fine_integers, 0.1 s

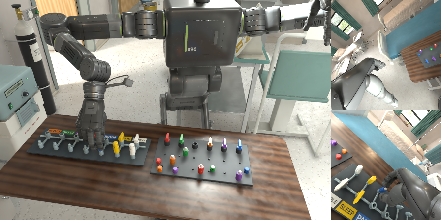R 430 -384 929, 0 -1 -100, 99 -14 0, 23, tips 15 28 125, 23 66 125, 7 66 125, -10 40 66, -22 39 60. L 352 267 1226, 0 0 -100, -100 0 0, 96, tips 15 12 123, 21 -106 124, 4 -106 125, -13 -107 122, -28 -104 102. Base. Camera 1052 -239 1476, -82 8 -57, 9 100 0
42976,-38437,92894,23707,20543,-139,2327,1503,2763,12461,2339,6553,12522,651,6627,12501,-1018,4032,6567,-2176,3866,6000,35180,26736,122630,22226,-22199,-12,9600,1505,1198,12309,2108,-10567,12423,400,-10621,12529,-1253,-10688,12155,-2815,-10438,10221,0,0,0

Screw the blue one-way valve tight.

43231,-38622,92632,22330,22033,90,2374,1514,2760,12463,2314,6630,12497,602,6705,12502,-1024,4036,6566,-2149,3860,6005,35209,26732,122631,22224,-22198,-15,9600,1505,1197,12309,2108,-10566,12423,400,-10621,12529,-1253,-10688,12155,-2815,-10438,10221,-2,-2,-3
